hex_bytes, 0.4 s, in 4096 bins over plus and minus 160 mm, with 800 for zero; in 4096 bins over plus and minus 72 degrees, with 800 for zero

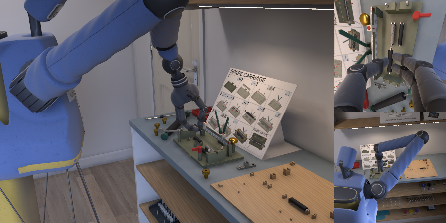R 90 485 1356, 31 94 12, -88 33 -33, 6, tips 0 -14 177, 15 14 179, -15 14 178. Base. Camera 597, -1 30 95, 100 5 0

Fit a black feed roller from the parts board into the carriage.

6458C592F82C800805FFF800800800800800800800800800800800800
